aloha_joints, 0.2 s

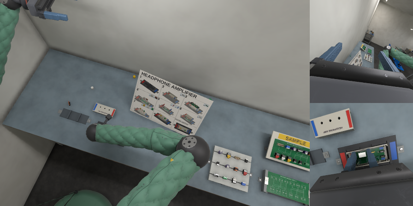R joints 89 36 -126 120 43 -64 -75, 643 -114 47, 37 -2 -93, -4 -100 0, 31. L joints 62 20 -24 90 -79 65 -25, 894 24 661, 15 -99 -7, -98 -16 14, 110. Torso joints 792. Camera 374 -404 1230, 39 5 -92, 26 -96 5
[1.086, 0.346, -0.427, 1.569, -1.375, 1.141, -0.430, 1.00, 1.546, 0.627, -2.193, 2.102, 0.754, -1.111, -1.304, 0.29, 0.792]

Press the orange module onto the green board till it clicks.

[1.086, 0.346, -0.427, 1.570, -1.375, 1.141, -0.430, 1.00, 1.588, 0.637, -2.173, 2.134, 0.804, -1.135, -1.314, 0.29, 0.792]
